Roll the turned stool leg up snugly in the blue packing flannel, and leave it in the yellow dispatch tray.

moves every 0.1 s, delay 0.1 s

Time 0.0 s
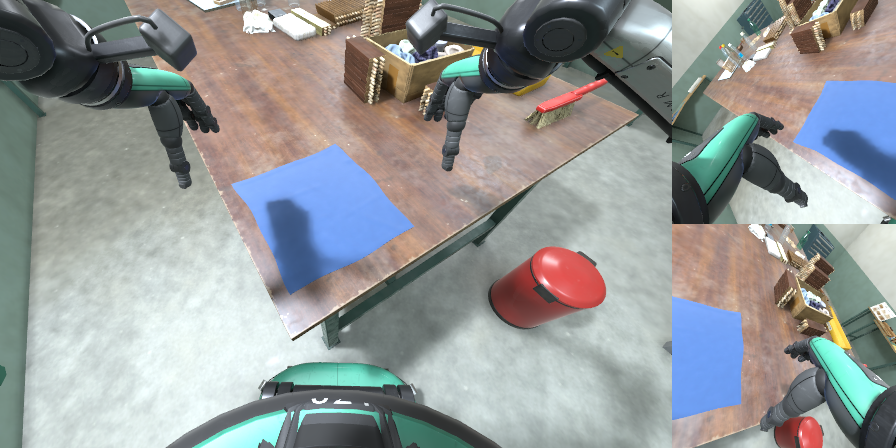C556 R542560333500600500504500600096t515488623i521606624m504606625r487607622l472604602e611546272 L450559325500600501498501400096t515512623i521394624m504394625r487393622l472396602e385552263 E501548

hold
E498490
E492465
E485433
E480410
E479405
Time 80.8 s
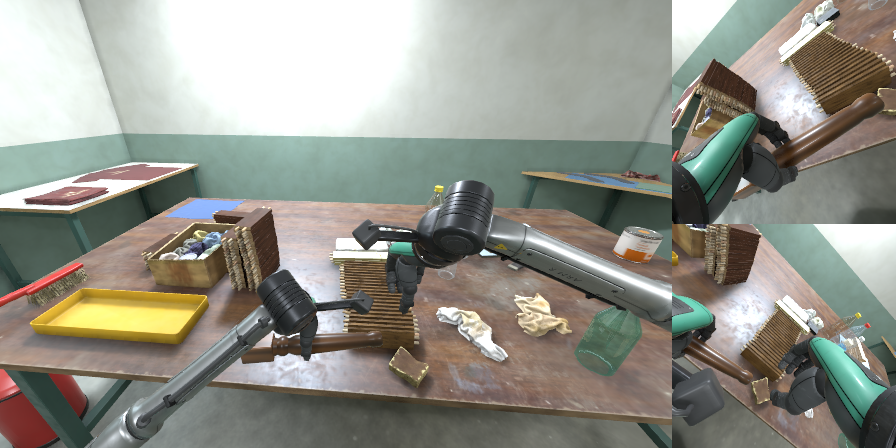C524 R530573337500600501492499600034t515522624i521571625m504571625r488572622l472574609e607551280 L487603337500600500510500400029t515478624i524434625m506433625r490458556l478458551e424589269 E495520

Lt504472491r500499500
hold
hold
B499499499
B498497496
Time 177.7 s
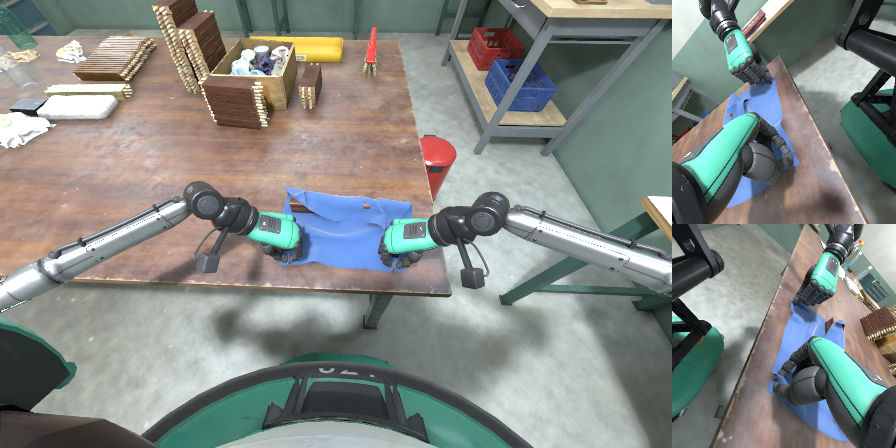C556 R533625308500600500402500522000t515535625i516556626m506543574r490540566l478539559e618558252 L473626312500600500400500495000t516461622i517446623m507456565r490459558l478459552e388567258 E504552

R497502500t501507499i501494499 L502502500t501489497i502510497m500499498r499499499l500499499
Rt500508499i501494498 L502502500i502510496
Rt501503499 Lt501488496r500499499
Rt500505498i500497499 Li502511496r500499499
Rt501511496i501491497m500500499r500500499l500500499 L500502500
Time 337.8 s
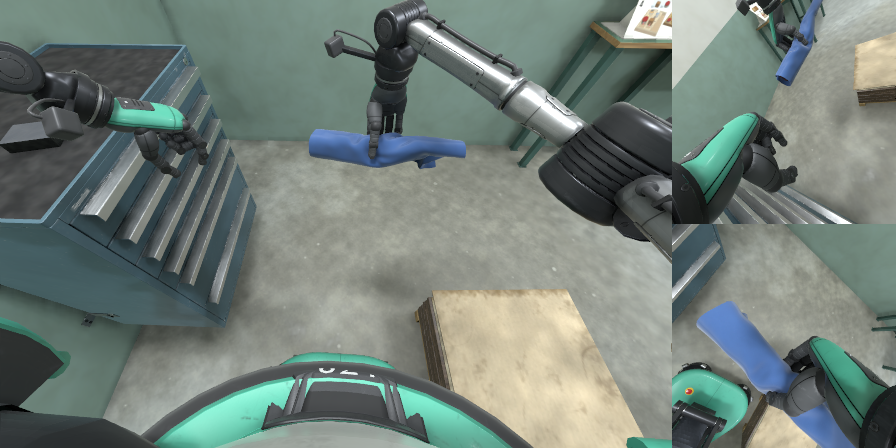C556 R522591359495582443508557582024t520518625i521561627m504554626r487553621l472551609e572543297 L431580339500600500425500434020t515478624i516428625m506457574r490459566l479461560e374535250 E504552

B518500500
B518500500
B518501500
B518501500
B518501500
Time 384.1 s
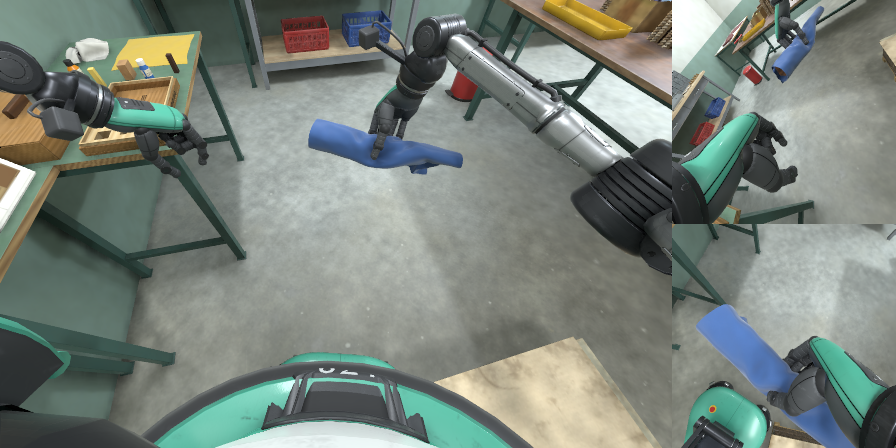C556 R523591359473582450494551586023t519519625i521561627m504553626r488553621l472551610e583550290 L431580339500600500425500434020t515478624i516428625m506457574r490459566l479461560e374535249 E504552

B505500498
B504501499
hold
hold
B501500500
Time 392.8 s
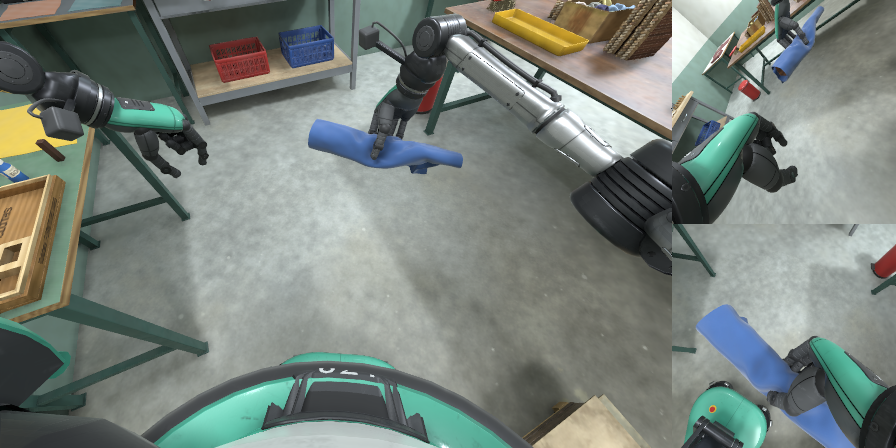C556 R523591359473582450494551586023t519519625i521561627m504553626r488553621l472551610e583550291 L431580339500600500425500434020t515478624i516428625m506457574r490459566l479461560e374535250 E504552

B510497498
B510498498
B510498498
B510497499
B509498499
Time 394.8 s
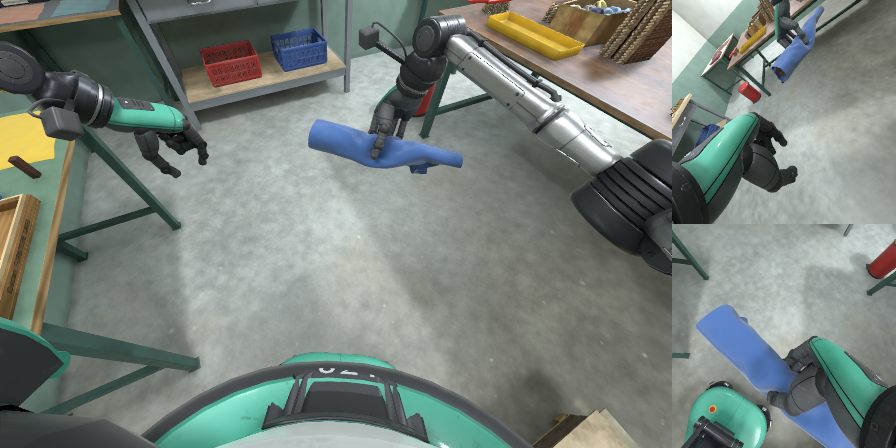C556 R523591359473582450494551586023t519519625i521561627m504553626r488553621l472551610e583550291 L431580339500600500425500434020t515478624i516428625m506457574r490459566l479461560e374535250 E504552

B509497498
B510497499
B510498498
B510498498
B509498499
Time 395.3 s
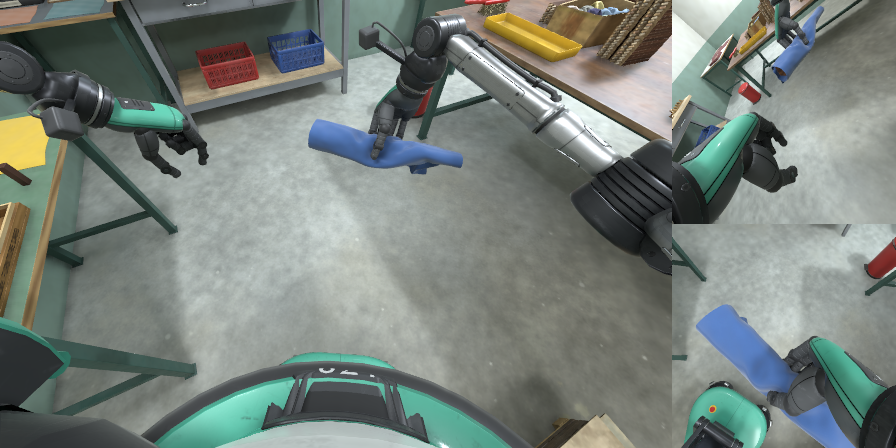C556 R523591359473582450494551586023t519519625i521561627m504553626r488553621l472551610e583550290 L431580339500600500425500434020t515478624i516428625m506457574r490459566l479461560e374535249 E504552

B508498499
B507498499
B506498499
B504499499
hold
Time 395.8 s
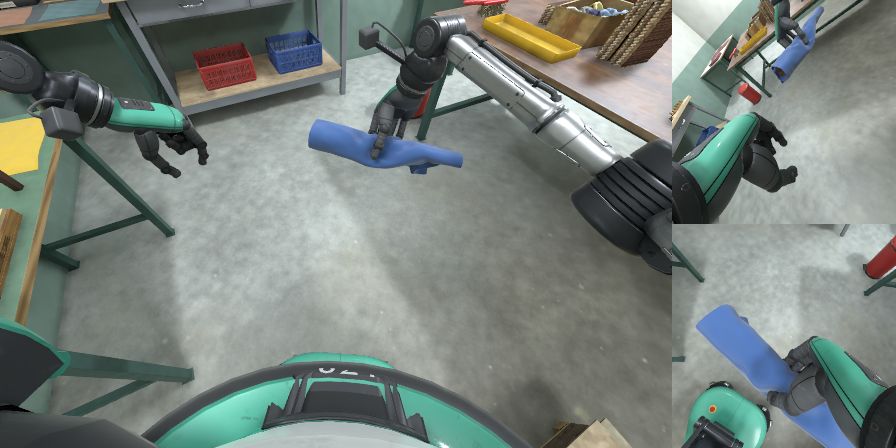C556 R523591359473582450494551586023t519519625i521561627m504553626r488553621l472551610e583550291 L431580339500600500425500434020t515478624i516428625m506457574r490459566l479461560e374535250 E504552

B501500500
hold
B502499500
B504499499
B506499499
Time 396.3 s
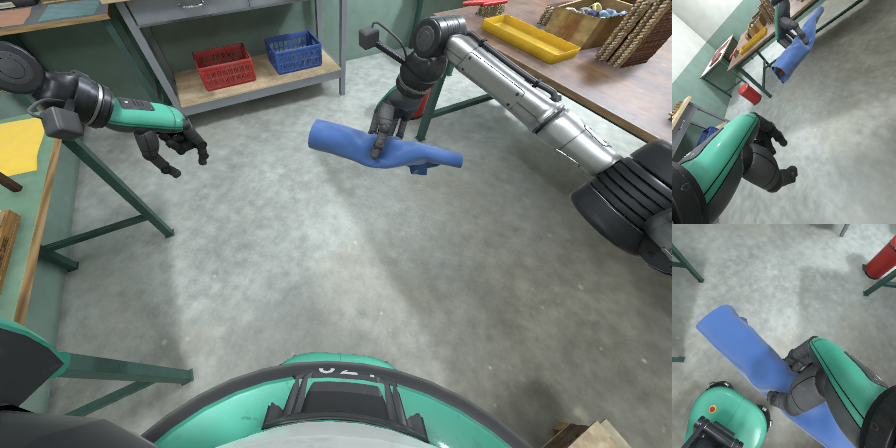C556 R523590359473582450494551586023t519519625i521561627m504553626r488553621l472551610e583550291 L431580339500600500425500434020t515478624i516428625m506457574r490459566l479461560e374535250 E504552

B507499499
B507498499
B508498498
B509498498
B510497498
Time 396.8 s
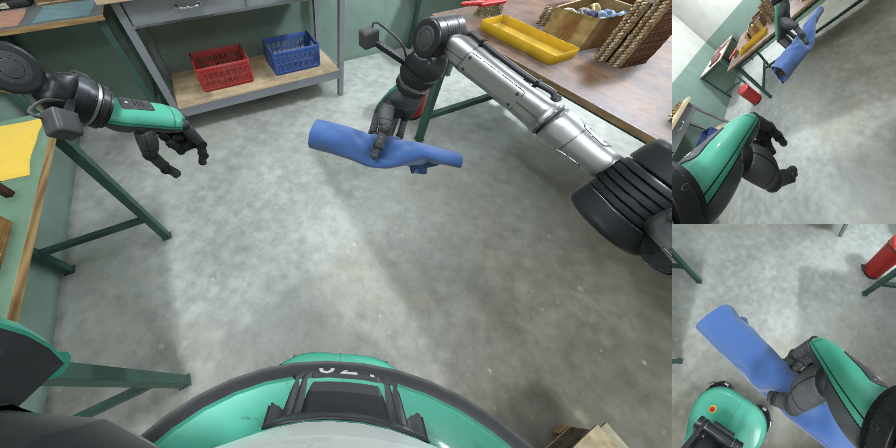C556 R523591359473582450494551586023t519519625i521561627m504553626r488553621l472551610e583550291 L431580339500600500425500434020t515478624i516428625m506457574r490459566l479461560e374535250 E504552

B510497499
B510498499
B510498498
B509497498
B508498499
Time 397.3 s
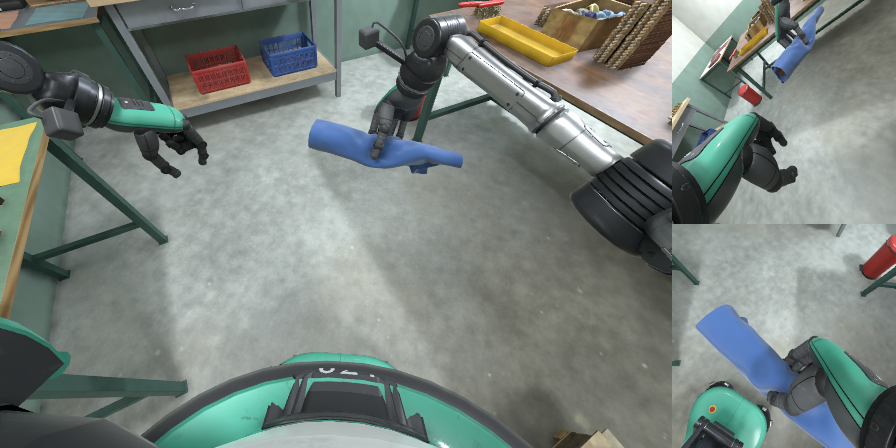C556 R523591359473582450494551586023t519519625i521561627m504553626r488553621l472551610e583550290 L431580339500600500425500434020t515478624i516428625m506457574r490459566l479461560e374535249 E504552

B508498499
B507498499
B505499499
B503500499
hold
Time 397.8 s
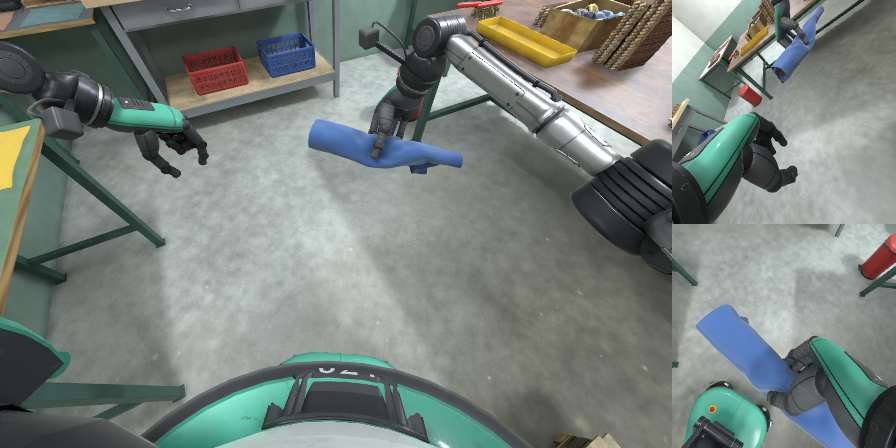C556 R523591359473582450494551586023t519519625i521561627m504553626r488553621l472551610e583550290 L431580339500600500425500434020t515478624i516428625m506457574r490459566l479461560e374535250 E504552

B501499500
B502499500
B503499500
B504499499
B505499499
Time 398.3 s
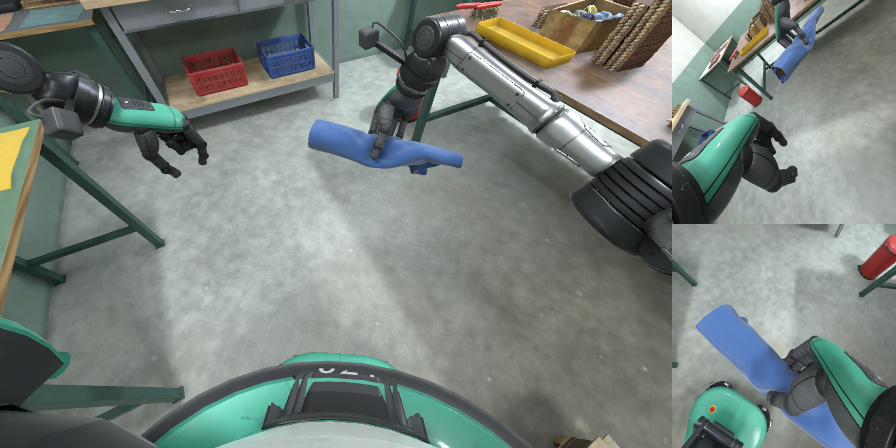C556 R523591359473582450494551586023t519519625i521561627m504553626r488553621l472551610e583550291 L431580339500600500425500434020t515478624i516428625m506457574r490459566l479461560e374535250 E504552

B507499499
B508498499
B509498498
B509498498
B510497498
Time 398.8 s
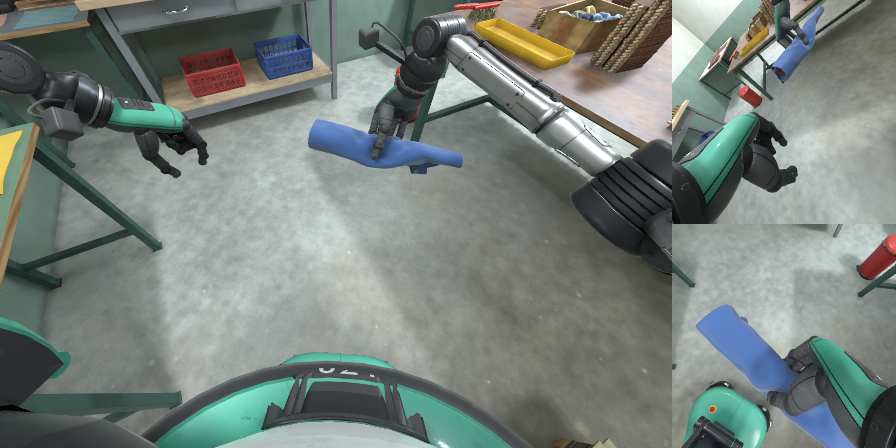C556 R523591359473582450494551586023t519519625i521561627m504553626r488553621l472551610e583550290 L431580339500600500425500434020t515478624i516428625m506457574r490459566l479461560e374535249 E504552

B510497499
B510498499
B510498498
B509497498
B508498499
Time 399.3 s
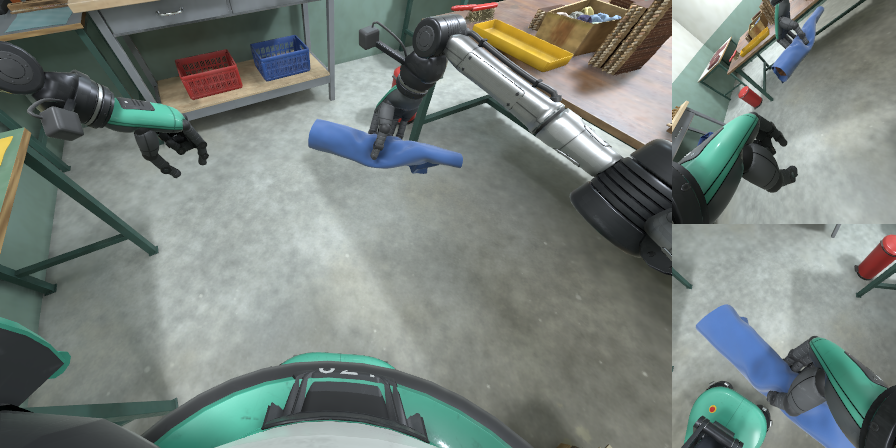C556 R523591359473582450494551586022t519519625i521561627m504553626r488553621l472551610e583550290 L431580339500600500425500434020t515478624i516428625m506457574r490459566l479461560e374535249 E504552

B507498499
B507498499
B505499499
B504500499
hold
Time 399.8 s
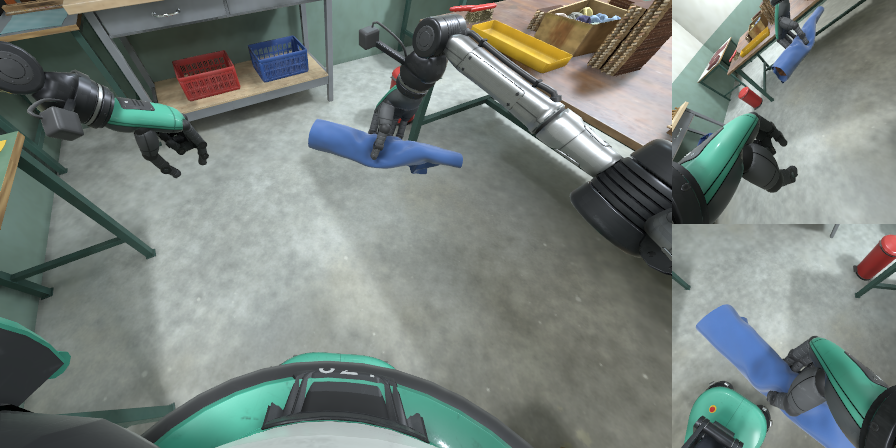C556 R523591359473582450494551586023t519519625i521561627m504553626r488553621l472551610e583550290 L431580339500600500425500434020t515478624i516428625m506457574r490459566l479461560e374535250 E504552

hold
B501499500
B503499499
B504499499
B505499499
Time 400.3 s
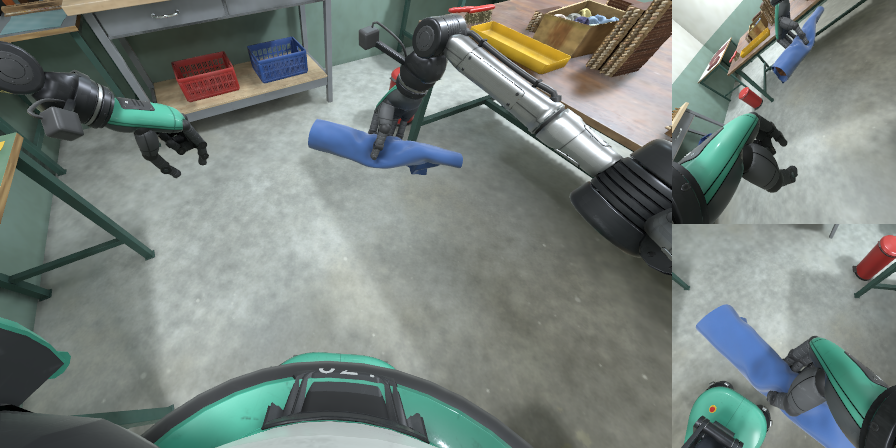C556 R523590359473582450494551586023t519519625i521561627m504553626r488553621l472551610e583550291 L431580339500600500425500434020t515478624i516428625m506457574r490459566l479461560e374535250 E504552

B507498499
B508498499
B509498499
B509498498
B510497498
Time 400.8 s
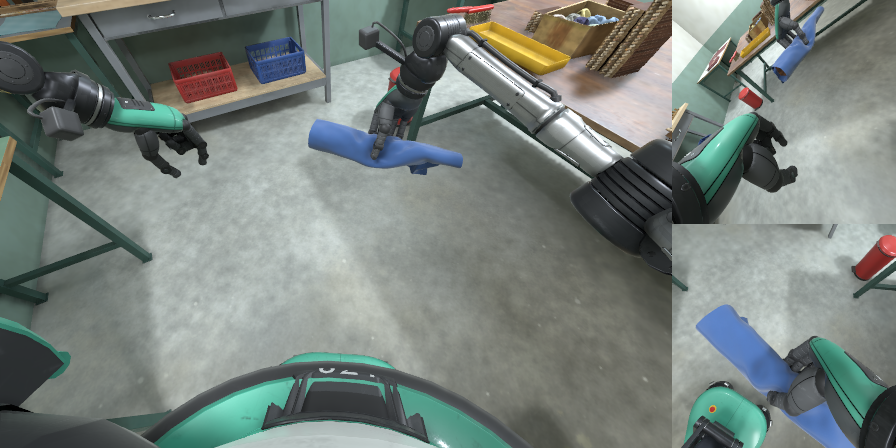C556 R523591359473582450494551586022t519519625i521561627m504553626r488553621l472551610e583550291 L431580339500600500425500434020t515478624i516428625m506457574r490459566l479461560e374535250 E504552

B510497498
B510498499
B509498499
B509498498
B508498498
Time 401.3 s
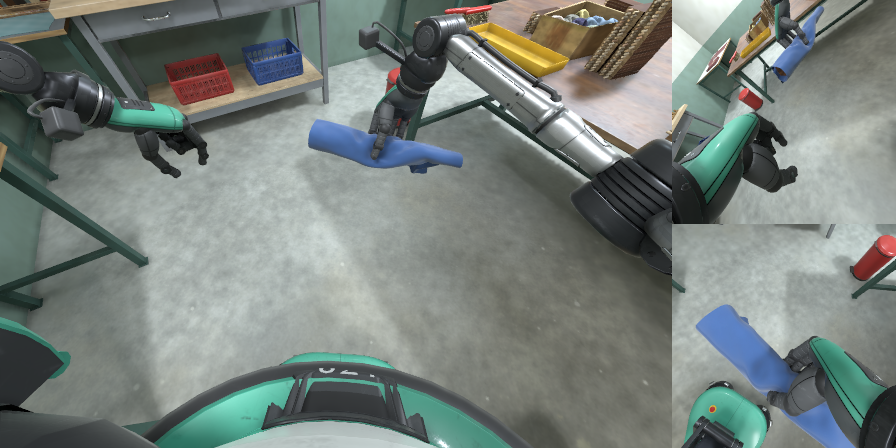C556 R523591359473582450494551586022t519519625i521561627m504553626r488553621l472551610e583550290 L431580339500600500425500434020t515478624i516428625m506457574r490459566l479461560e374535249 E504552

B507498499
B506498499
B505499499
hold
hold
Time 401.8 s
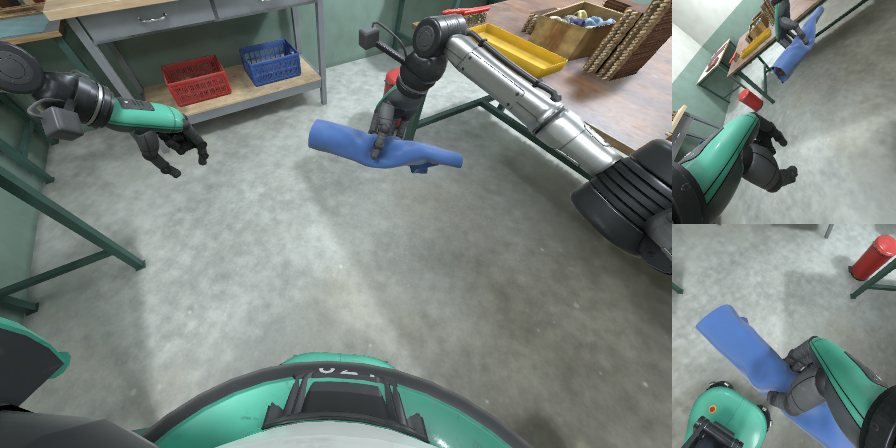C556 R523591359473582450494551586022t519519625i521561627m504553626r488553621l472551610e583550291 L431580339500600500425500434020t515478624i516428625m506457574r490459566l479461560e374535250 E504552

B501500500
B503499500
B504499499
B505499499
B506498499
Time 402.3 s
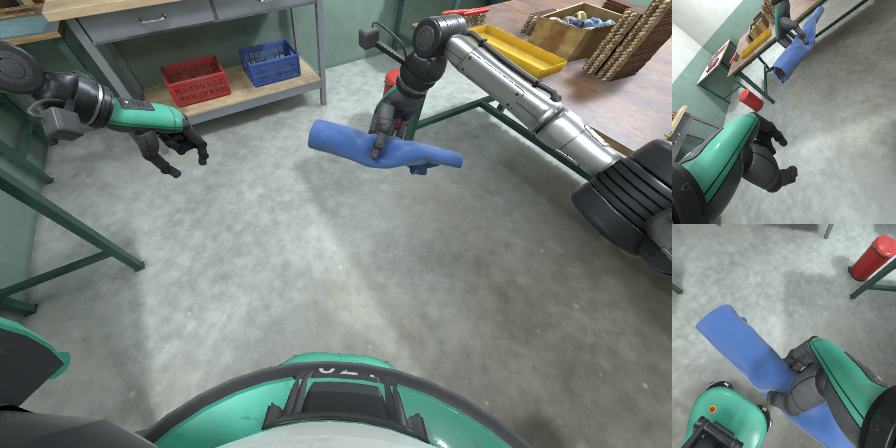C556 R523591359473582450494551586022t519519625i521561627m504553626r488553621l472551610e583550291 L431580339500600500425500434020t515478624i516428625m506457574r490459566l479461560e374535250 E504552

B507498499
B508498499
B509498498
B510498498
B510498498
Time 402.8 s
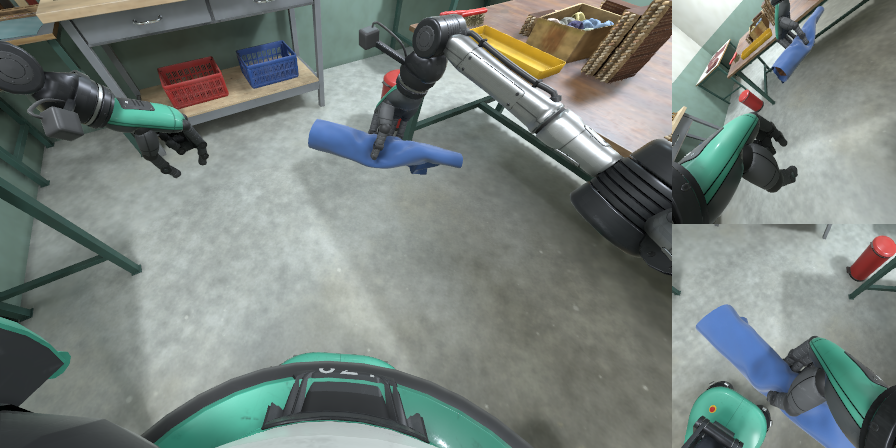C556 R523591359473582450494551586022t519519625i521561627m504553626r488553621l472551610e583550291 L431580339500600500425500434020t515478624i516428625m506457574r490459566l479461560e374535250 E504552

B510497499
B510497499
B509498498
B508498498
B508498499
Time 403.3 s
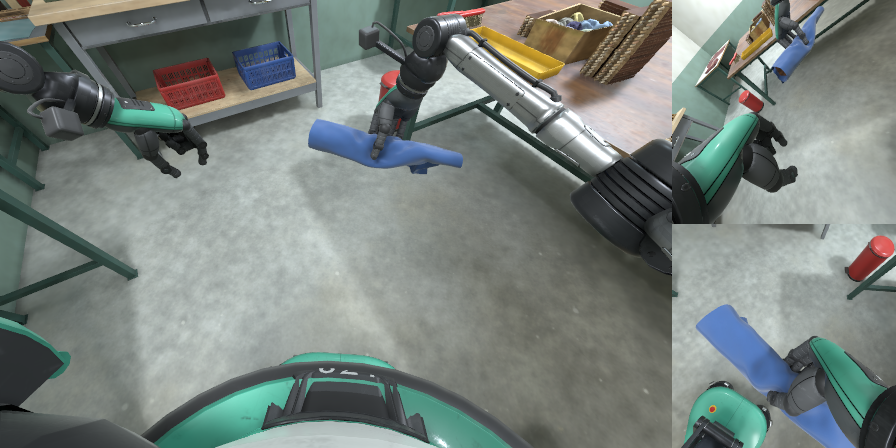C556 R523591359473582450494551586022t519519625i521561627m504553626r488553621l472551610e583550290 L431580339500600500425500434020t515478624i516428625m506457574r490459566l479461560e374535249 E504552

B507498499
B505499499
B503499499
B502499500
hold
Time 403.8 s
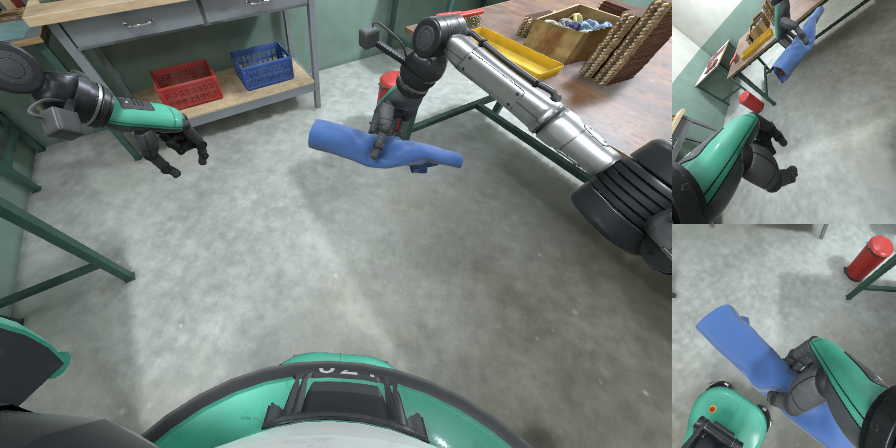C556 R523591359473582450494551586022t519519625i521561627m504553626r488553621l472551610e583550291 L431580339500600500425500434020t515478624i516428625m506457574r490459566l479461560e374535250 E504552

B501500500
B503500499
B504499499
B505499499
B507498499
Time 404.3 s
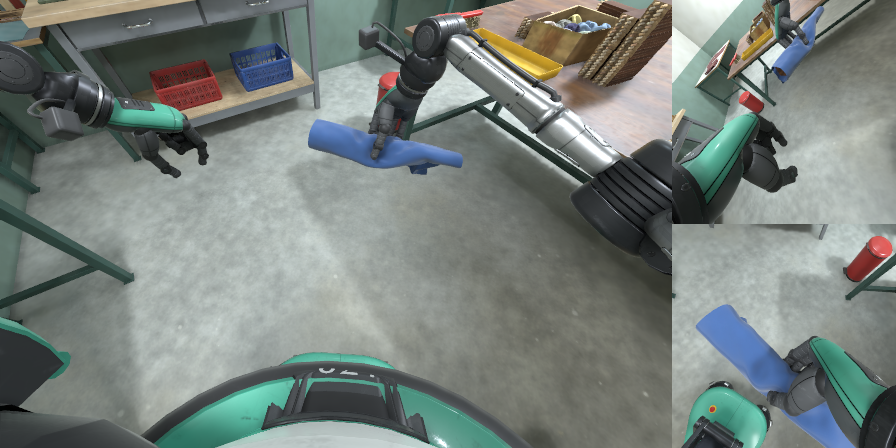C556 R523591359473582450494551586022t519519625i521561627m504553626r488553621l472551610e583550291 L431580339500600500425500434020t515478624i516428625m506457574r490459566l479461560e374535250 E504552

B508498499
B509498499
B509498498
B510497498
B510497498
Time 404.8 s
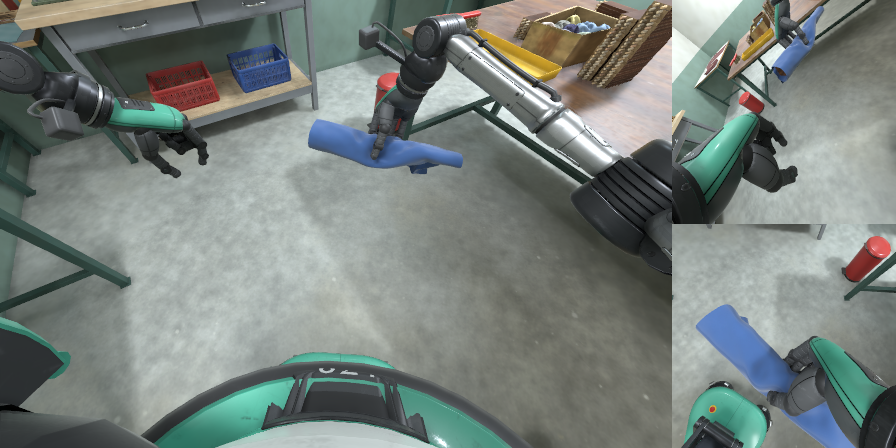C556 R523591359473582450494551586022t519519625i521561627m504553626r488553621l472551610e583550290 L431580339500600500425500434020t515478624i516428625m506457574r490459566l479461560e374535249 E504552

B510498498
B510498498
B510498499
B508498499
B507498499
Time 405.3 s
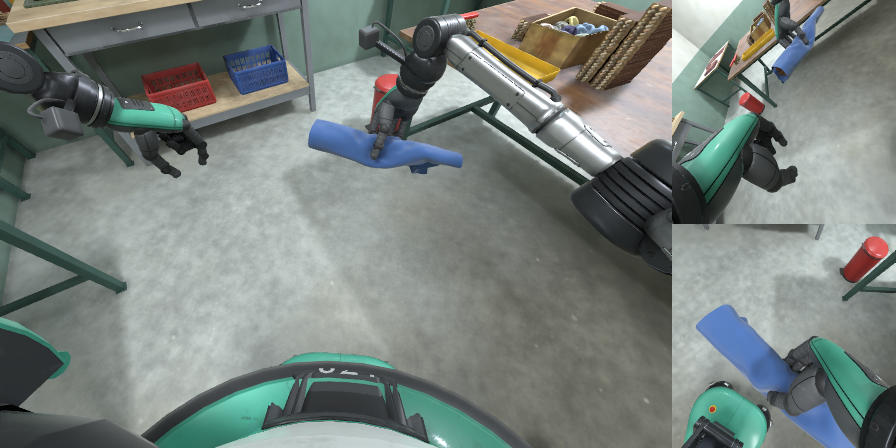C556 R523591359473582450494551586022t519519625i521561627m504553626r488553621l472551610e583550290 L431580339500600500425500434020t515478624i516428625m506457574r490459566l479461560e374535250 E504552

B506498499
B505499499
B504499499
hold
hold
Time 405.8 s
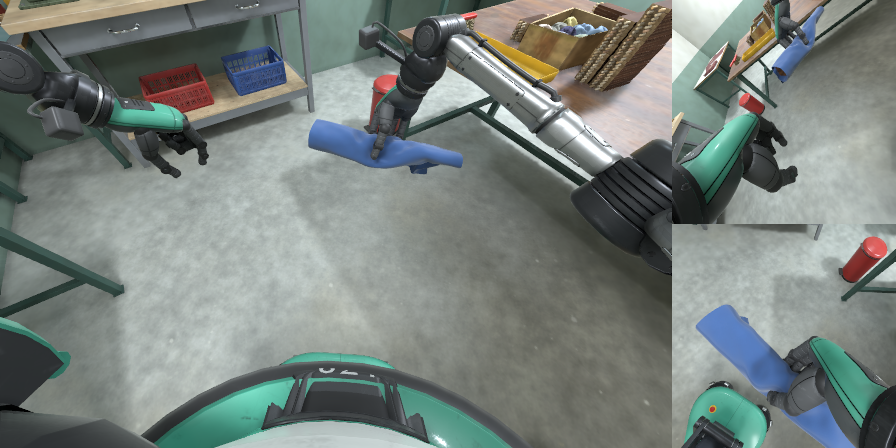C556 R523591359473582450494551586022t519519625i521561627m504553626r488553621l472551610e583550291 L431580339500600500425500434020t515478624i516428625m506457574r490459566l479461560e374535250 E504552

B501500500
B503499500
B505499499
B506499499
B507498499
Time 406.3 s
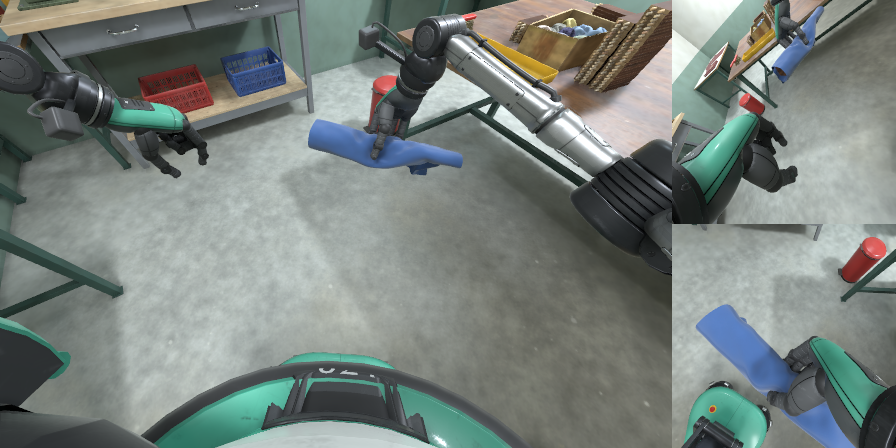C556 R523591359473582450494551586022t519519625i521561627m504553626r488553621l472551610e583550291 L431580339500600500425500434020t515478624i516428625m506457574r490459566l479461560e374535250 E504552

B508498499
B509498498
B509498498
B510497498
B510497498
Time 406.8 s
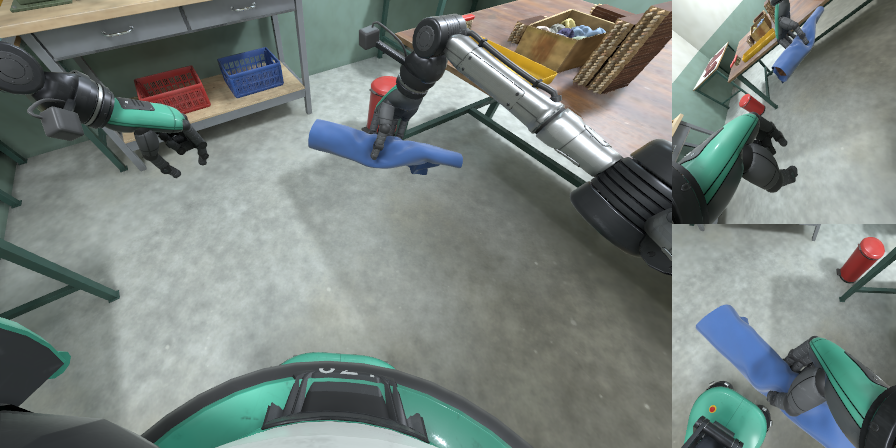C556 R523591359473582450494551586022t519519625i521561627m504553626r488553621l472551610e583550290 L431580339500600500425500434020t515478624i516428625m506457574r490459566l479461560e374535250 E504552

B510498499
B509498499
B508498498
B507498498
B507498499
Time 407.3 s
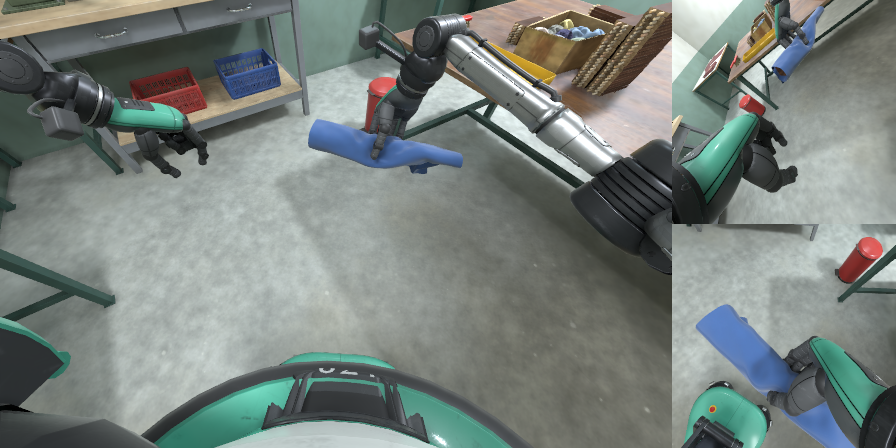C556 R523591359473582450494551586022t519519625i521561627m504553626r488553621l472551610e583550290 L431580339500600500425500434020t515478624i516428625m506457574r490459566l479461560e374535249 E504552

B506499500
B504499500
hold
hold
hold
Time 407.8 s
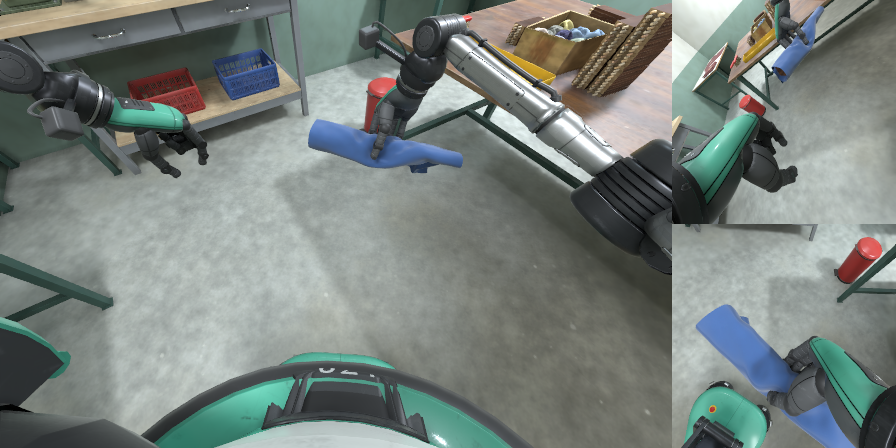C556 R523591359473582450494551586022t519519625i521561627m504553626r488553621l472551610e583550291 L431580339500600500425500434020t515478624i516428625m506457574r490459566l479461560e374535250 E504552

hold
B501500499
hold
B502500500
B503499500
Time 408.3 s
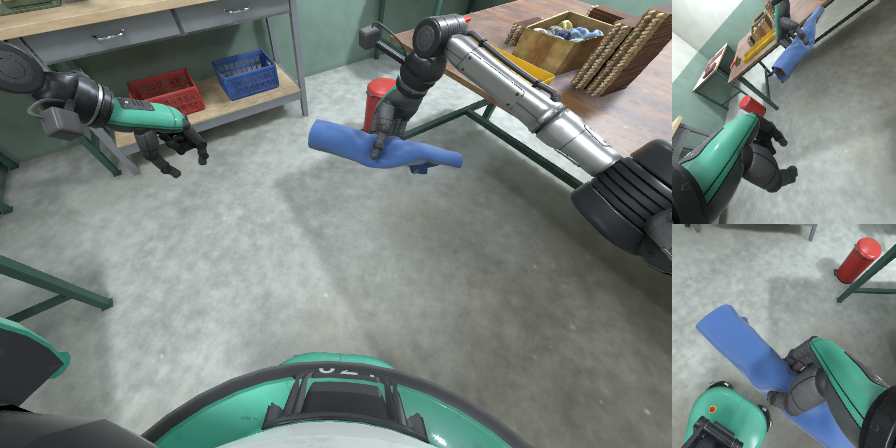C556 R523591359473582450494551586022t519519625i521561627m504553626r488553621l472551610e583550291 L431580339500600500425500434020t515478624i516428625m506457574r490459566l479461560e374535250 E504552

hold
B503499499
B504499499
B504499500
B503499500
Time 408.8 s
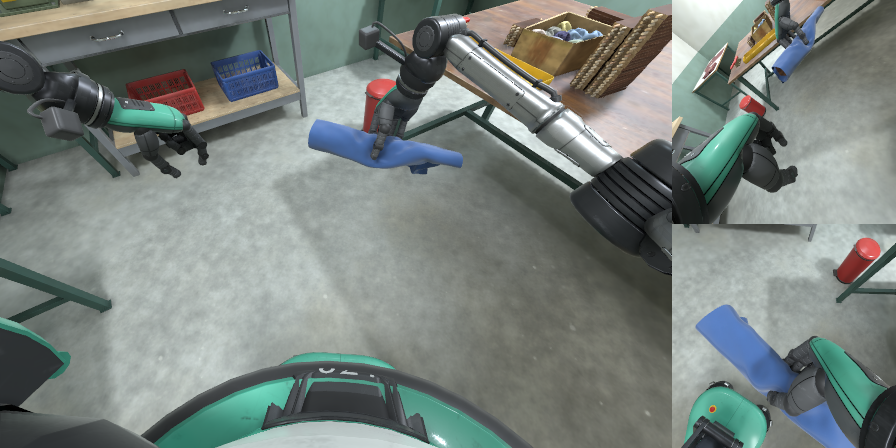C556 R523591359473582450494551586022t519519625i521561627m504553626r488553621l472551610e583550291 L431580339500600500425500434020t515478624i516428625m506457574r490459566l479461560e374535250 E504552

B504499499
B505499499
B505499499
B505499499
B506499499
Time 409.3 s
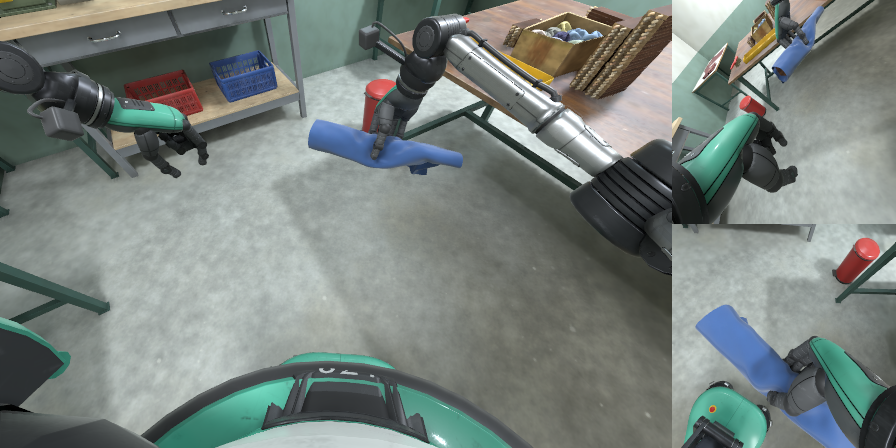C556 R523591359473582450494551586023t519519625i521561627m504553626r488553621l472551610e583550291 L431580339500600500425500434020t515478624i516428625m506457574r490459566l479461560e374535250 E504552

B506498499
B506498499
B507499499
B507499499
B507498499
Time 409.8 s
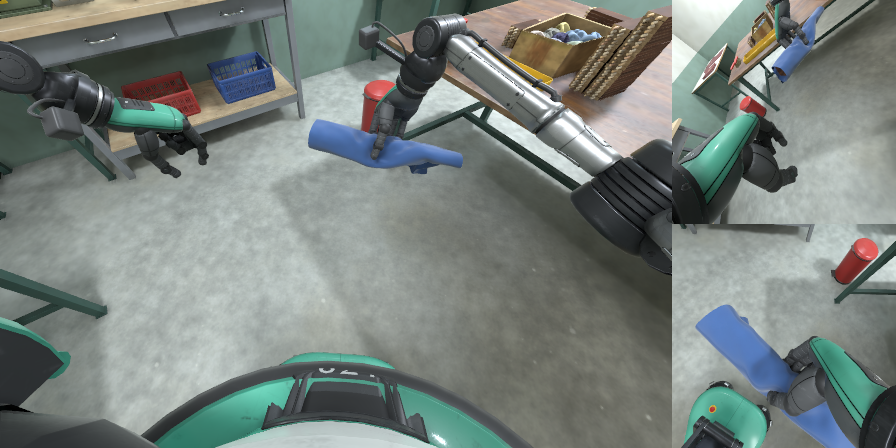C556 R523591359473582450494551586022t519519625i521561627m504553626r488553621l472551610e583550291 L431580339500600500425500434020t515478624i516428625m506457574r490459566l479461560e374535250 E504552

B508498498
B508498498
B508498499
B509498499
B509498498
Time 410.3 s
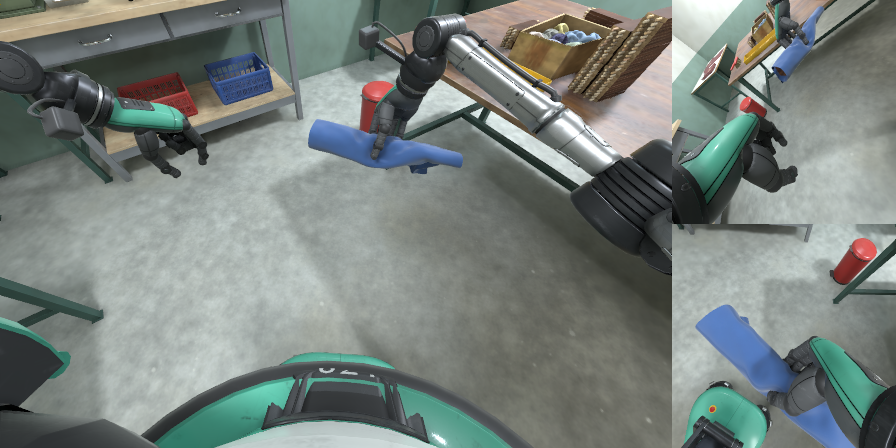C556 R523591359473582450494551586022t519519625i521561627m504553626r488553621l472551610e583550290 L431580339500600500425500434020t515478624i516428625m506457574r490459566l479461560e374535250 E504552

B509497498
B510497499
B510498499
B510498498
B511497498
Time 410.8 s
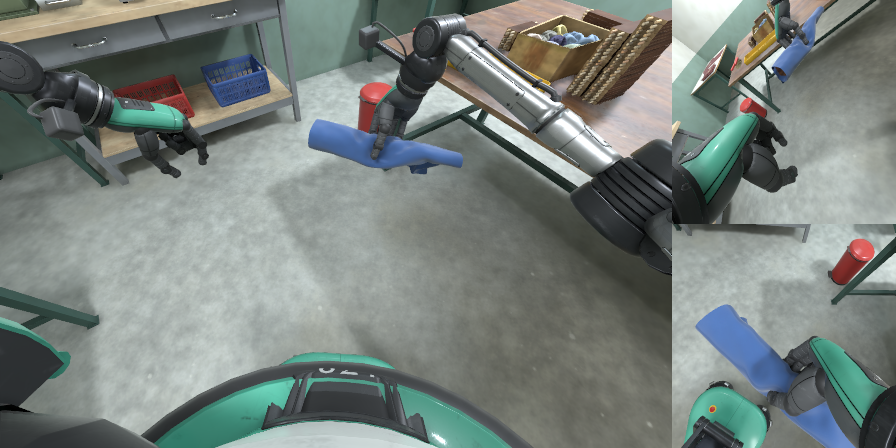C556 R523591359473582450494551586022t519519625i521561627m504553626r488553621l472551610e583550290 L431580339500600500425500434020t515478624i516428625m506457574r490459566l479461560e374535249 E504552

B511497498
B511497498
B511497498
B512497498
B512497498
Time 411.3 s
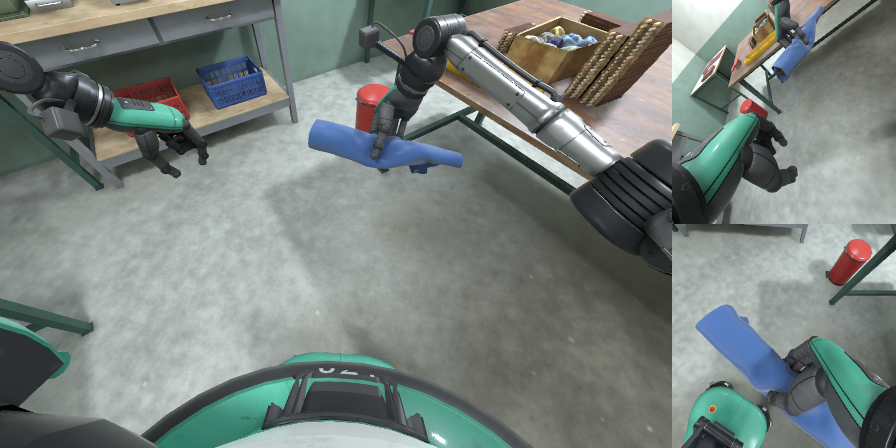C556 R523591359473582450494551586022t519519625i521561627m504553626r488553621l472551610e583550290 L431580339500600500425500434020t515478624i516428625m506457574r490459566l479461560e374535249 E504552

B512497498
B512497498
B513497498
B513497498
B513497498
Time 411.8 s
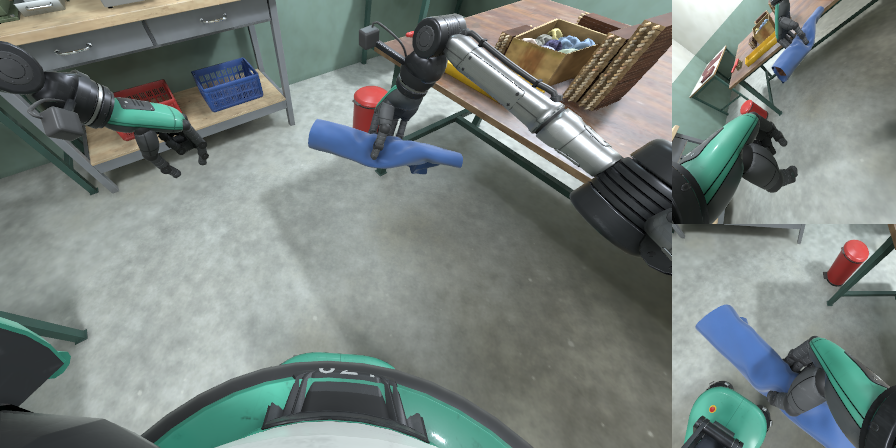C556 R523591359473582450494551586022t519519625i521561627m504553626r488553621l472551610e583550290 L431580339500600500425500434020t515478624i516428625m506457574r490459566l479461560e374535249 E504552

B513497498
B514496497
B514496497
B514497498
B514497498
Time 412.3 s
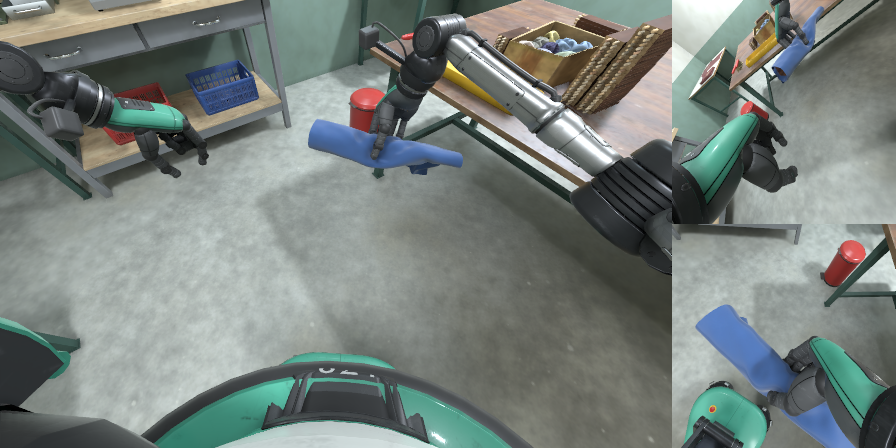C556 R523591359473582450494551586022t519519625i521561627m504553626r488553621l472551610e583550290 L431580339500600500425500434020t515478624i516428625m506457574r490459566l479461560e374535249 E504552

B515496497
B515496497
B515496498
B515496498
B515496497
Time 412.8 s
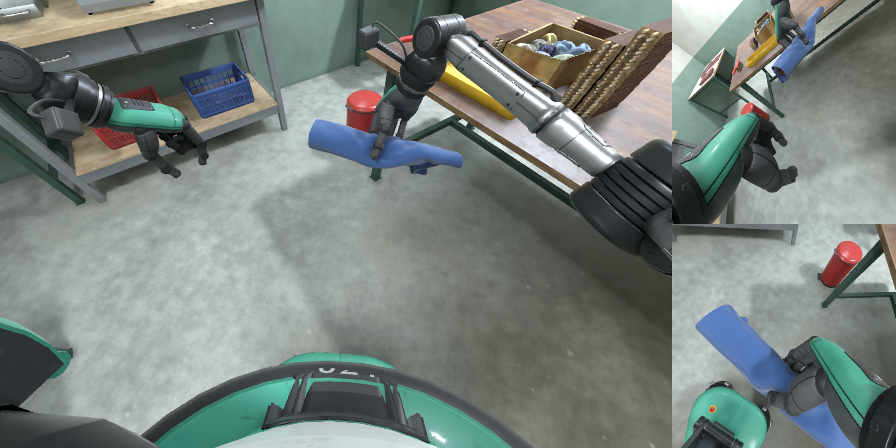C556 R523591359473582450494551586022t519519625i521561627m504553626r488553621l472551610e583550290 L431580339500600500425500434020t515478624i516428625m506457574r490459566l479461560e374535249 E504552

B516497497
B516496497
B516496497
B516496498
B516496498
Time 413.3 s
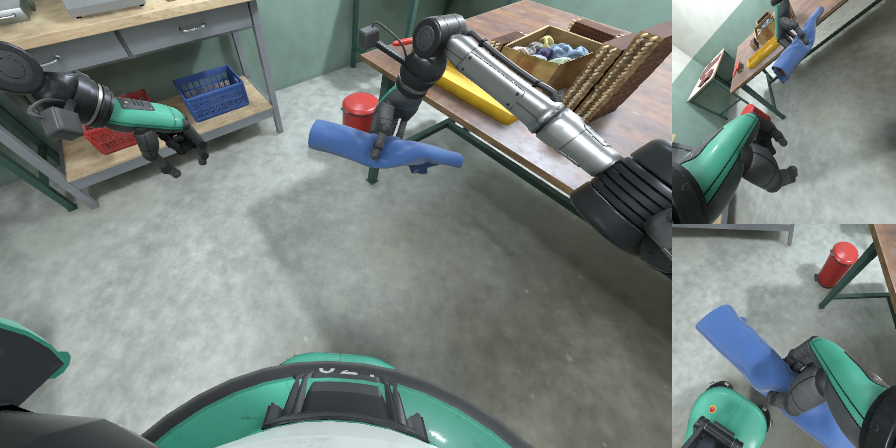C556 R523591359473582450494551586022t519519625i521561627m504553626r488552621l472551610e583550290 L431580339500600500425500434020t515478624i516428625m506457574r490459566l479461560e374535249 E504552

B516496497
B516496497
B517496497
B517496497
B517496497
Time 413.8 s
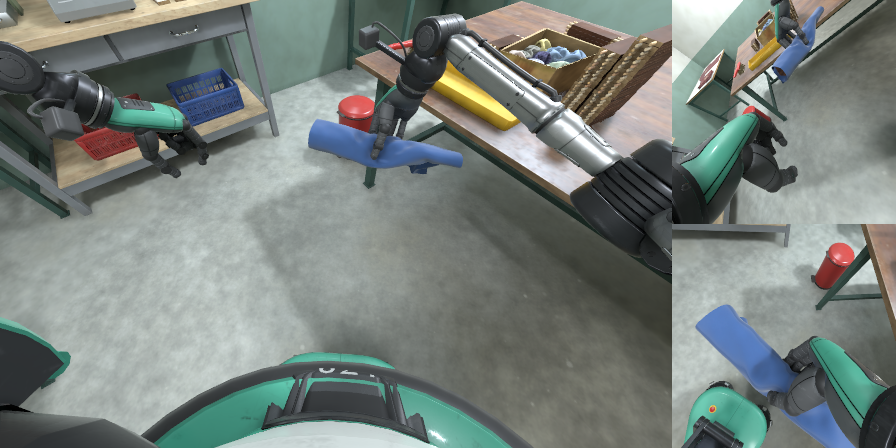C556 R523591359473582450494551586022t519519625i521561627m504553626r488552621l472551610e583550290 L431580339500600500425500434020t515478624i516428625m506457574r490459566l479461560e374535249 E504552

B517495497
B517496497
B517496497
B517496497
B517495497
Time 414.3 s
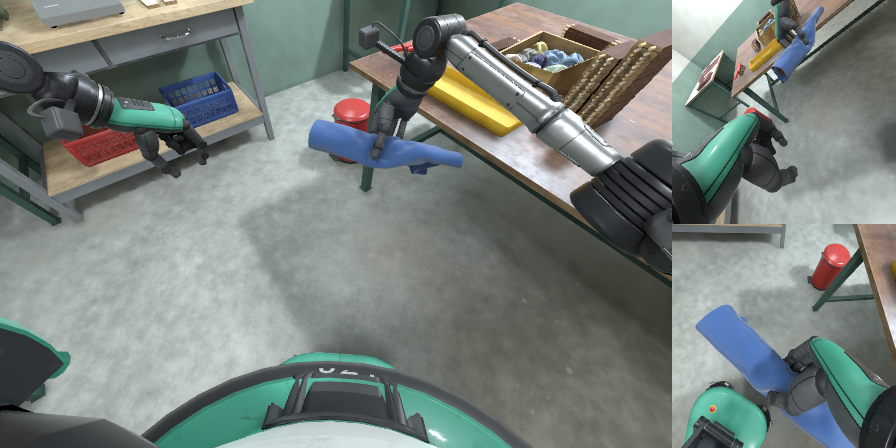C556 R523591359473582450494551586022t519519625i521561627m504553626r488552621l472551610e583550290 L431580339500600500425500434020t515478624i516428625m506457574r490459566l479461560e374535249 E504552

B517496497
B518496497
B518496497
B517495498
B517495497
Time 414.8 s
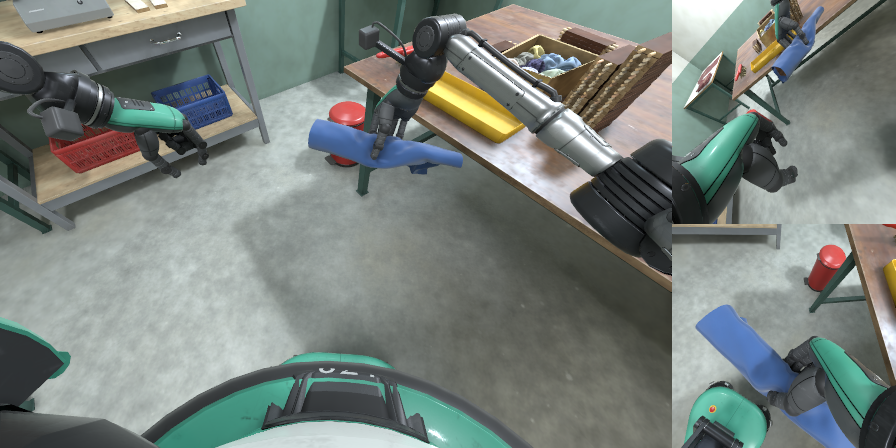C556 R523591359473582450494551586022t519519625i521561627m504553626r488552621l472551610e583550290 L431580339500600500425500434020t515478624i516428625m506457574r490459566l479461560e374535249 E504552

B518496497
B518496497
B517495497
B518495497
B518496497
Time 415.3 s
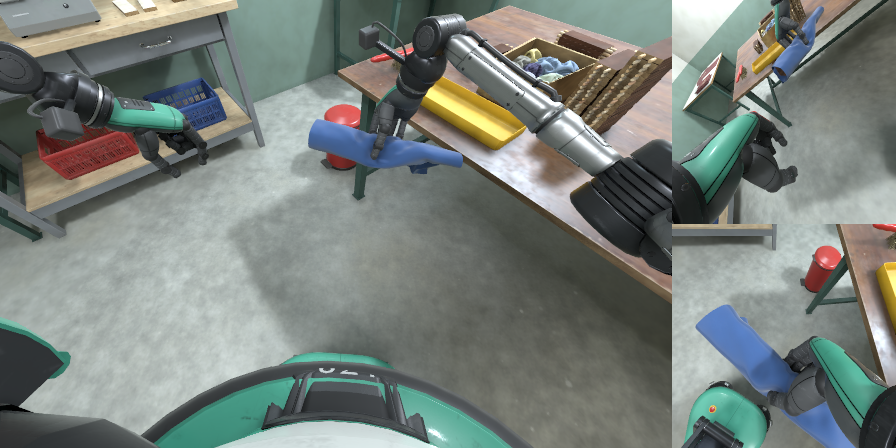C556 R523591359473582450494551586022t519519625i521561627m504553626r488552621l472551610e583550290 L431580339500600500425500434020t515478624i516428625m506457574r490459566l479461560e374535249 E504552

B518496497
B517496497
B517496497
B518495497
B518495497
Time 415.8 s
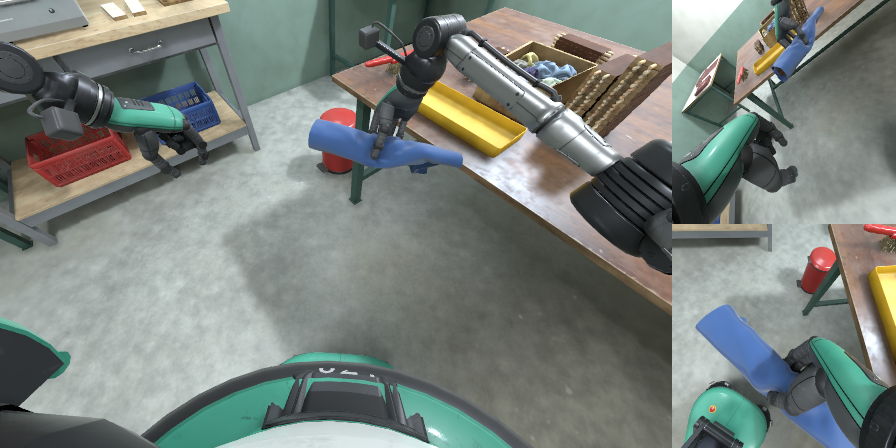C556 R523591359473582450494551586022t519519625i521561627m504553626r488552621l472551610e583550290 L431580339500600500425500434020t515478624i516428625m506457574r490459566l479461560e374535249 E504552

B517496497
B517496497
B518495497
B518496497
B517496497
